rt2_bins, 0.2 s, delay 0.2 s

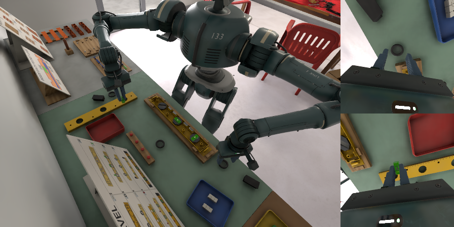R 408 -214 93, 3 13 -99, 95 -30 -1, 13. L 363 314 45, 0 0 -100, 71 -70 0, 49. Base. Camera 763 296 707, -53 -35 -77, -59 80 5

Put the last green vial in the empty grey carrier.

0 97 161 127 137 127 177 237 128 128 128 128 128 128 142 128 128 128
